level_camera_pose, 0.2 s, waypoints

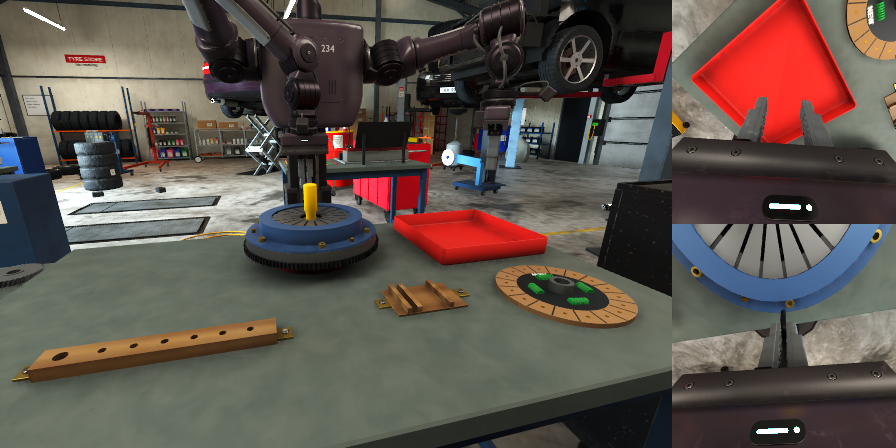R -77 141 805, -1 100 4, -99 0 -15, 5. L 350 89 740, 0 100 0, -45 0 -89, 37. Base. Camera 1135, 0 29 96, 100 1 0
R481535451499600504401500485005 L588522435500600500455500411037 B500500500

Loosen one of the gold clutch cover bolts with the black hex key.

R479535451499600505403500477000 L588523435499600500456500410037
